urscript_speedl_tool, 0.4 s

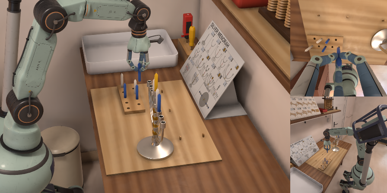R -27 983 1739, 0 100 0, -27 0 -96, 6, tips 0 -11 146, 10 5 146, -10 6 146. Base. Camera 1201, 0 54 84, 100 0 0

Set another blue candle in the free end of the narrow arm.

speedl(in_tool([0.062, 0.112, -0.178, 0.00, 0.01, -0.36]), a=5)
rq_move(255)
set_thumb([0.000, 0.000, 0.000])
set_index([0.000, 0.000, 0.000])
set_middle([0.000, 0.000, 0.000])
set_base([0.000, 0.000, 0.000])
